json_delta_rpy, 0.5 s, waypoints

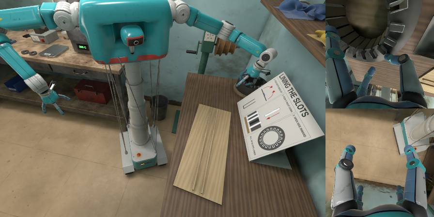R 103 -485 918, -25 2 -97, 87 45 -21, 126, tips 0 -73 123, 72 0 123, 0 72 123, -72 0 123. L 245 700 1002, -23 -12 -97, 89 37 -26, 33, tips 0 23 123, 96 0 108, 0 -23 123, -96 0 108. Base. Camera 933 -71 1605, -67 21 -71, 26 96 3

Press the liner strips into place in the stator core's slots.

{"right": {"position": {"x": -0.1, "y": -0.1, "z": 0.1}, "thumb": {"thumb_x": 0.0, "thumb_y": 0.1, "thumb_z": 0.0}, "index": {"index_x": -0.1, "index_y": 0.0, "index_z": 0.0}, "middle": {"middle_x": 0.0, "middle_y": -0.1, "middle_z": 0.0}, "ring": {"ring_x": 0.1, "ring_y": 0.0, "ring_z": 0.0}}, "left": {"position": {"x": -1.0, "y": 17.9, "z": 31.0}, "rotation": {"roll": -1.6, "pitch": -2.7, "yaw": 0.0}, "thumb": {"thumb_x": 0.0, "thumb_y": 0.2, "thumb_z": 0.1}, "index": {"index_x": -0.1, "index_y": 0.0, "index_z": 0.1}, "middle": {"middle_x": 0.0, "middle_y": 0.5, "middle_z": 0.1}, "ring": {"ring_x": 0.7, "ring_y": 0.0, "ring_z": 0.2}}}
